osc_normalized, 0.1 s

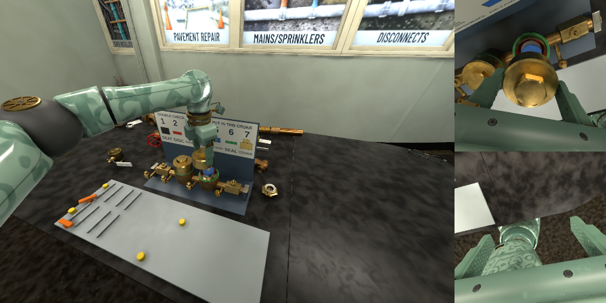R 340 -285 407, 0 -1 -100, -25 -97 1, 110. L 627 129 179, -1 1 -100, -75 -66 0, 73. Base. Head 6 36. Camera 216 8 501, 80 8 -59, 10 -100 0

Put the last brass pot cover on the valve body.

[0.000, 0.000, 0.000, 0.000, 0.000, 0.000, -1.00, 0.019, -0.019, -0.044, 0.000, 0.000, 0.000, -0.08, 0.000, 0.000, 0.000, 0.000, 0.000]
